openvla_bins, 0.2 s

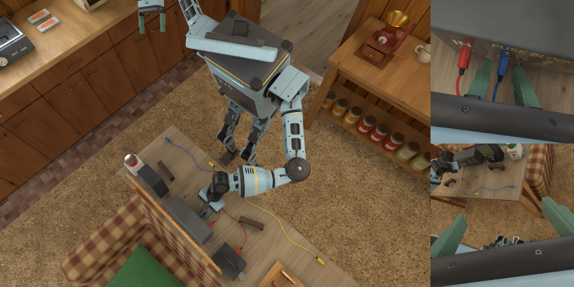R -281 -506 1243, -1 97 24, -87 -13 48, 110. L -52 315 1245, -36 75 55, -72 -60 35, 32. Base. Camera 1308, -5 -46 -89

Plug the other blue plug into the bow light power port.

128 128 128 128 128 128 255 130 112 119 128 130 131 75 128 128 128
